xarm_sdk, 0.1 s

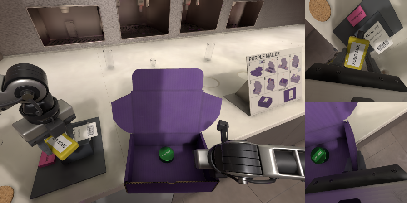R 373 -174 69, 49 0 -87, 0 -100 0, 9. L 379 266 164, 7 15 -99, 84 -54 -2, 56. Base. Head -1 38. Camera 126 -1 510, 79 -1 -62, -2 -100 0
right.set_servo_cartesian([372.9, -174.2, 69.4, -179.8, -29.2, -0.1])
right.set_gripper_position(70)
left.set_servo_cartesian([378.6, 265.5, 164.1, -178.8, -9.2, 57.1])
left.set_gripper_position(434)
base.move(0.0, 0.0, 0.0)
head.move(-0.9, 38.2)

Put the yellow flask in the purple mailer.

right.set_servo_cartesian([372.9, -174.1, 69.8, -179.5, -29.3, -0.3])
right.set_gripper_position(0)
left.set_servo_cartesian([363.8, 234.0, 166.1, -179.1, -8.8, 47.7])
left.set_gripper_position(357)
